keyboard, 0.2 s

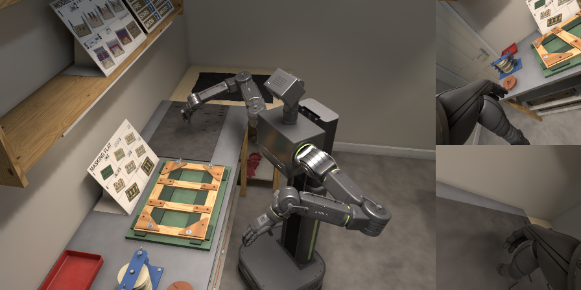R -219 1131 1759, 0 100 -1, -52 1 85, 28, tips 12 19 105, 20 59 105, 5 60 105, -8 34 56, -19 34 49. L 110 1016 803, 0 100 0, 98 0 22, 81, tips 13 10 103, 18 -89 104, 3 -90 105, -11 -90 102, -24 -88 86. Base. Camera 1243, -2 60 80, 100 3 0

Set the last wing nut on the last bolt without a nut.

R> a7 w47 e10
